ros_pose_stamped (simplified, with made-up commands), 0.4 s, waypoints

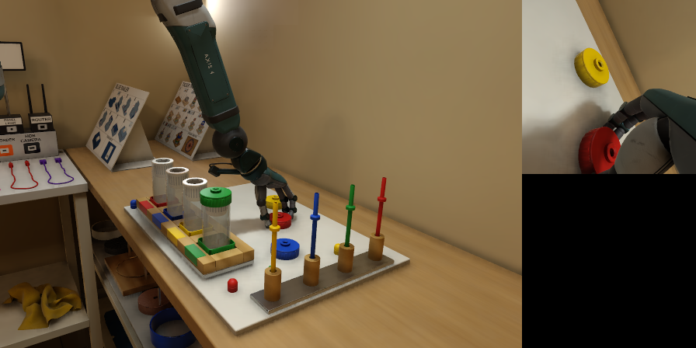R 674 -68 28, 9 -27 -96, 97 24 2, 55, tips 15 11 124, 21 81 126, 4 81 125. Base. Camera 137 -797 418, 53 80 -30, 84 -55 2
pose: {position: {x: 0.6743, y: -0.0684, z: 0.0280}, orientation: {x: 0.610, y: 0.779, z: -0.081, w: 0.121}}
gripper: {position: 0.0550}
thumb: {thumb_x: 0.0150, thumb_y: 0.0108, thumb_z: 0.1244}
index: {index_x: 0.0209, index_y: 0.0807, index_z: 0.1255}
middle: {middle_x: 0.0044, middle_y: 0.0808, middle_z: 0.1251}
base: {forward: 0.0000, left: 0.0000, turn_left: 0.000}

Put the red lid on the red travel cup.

pose: {position: {x: 0.6744, y: -0.0683, z: 0.0438}, orientation: {x: 0.609, y: 0.780, z: -0.081, w: 0.120}}
gripper: {position: 0.0383}
thumb: {thumb_x: 0.0159, thumb_y: 0.0206, thumb_z: 0.1234}
index: {index_x: 0.0209, index_y: 0.0736, index_z: 0.1245}
middle: {middle_x: 0.0041, middle_y: 0.0770, middle_z: 0.1248}
base: {forward: -0.0002, left: 0.0000, turn_left: 0.000}
